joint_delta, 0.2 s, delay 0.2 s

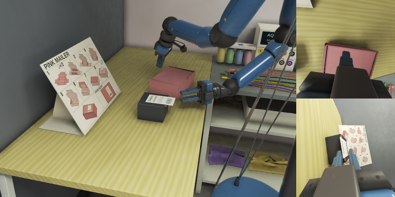R joints -50 -5 59 0 32 -87, 373 140 92, 63 77 -8, 9 3 100, 22. L joints -25 23 69 1 -71 32, 596 -33 136, 31 -17 -93, 9 -97 21, 0. Torso joints 789. Base. Camera -100 1185 617, 48 -77 -43, -84 -54 3

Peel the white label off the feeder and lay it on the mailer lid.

R501585357499562498500 L500500500500500500501 B500500500
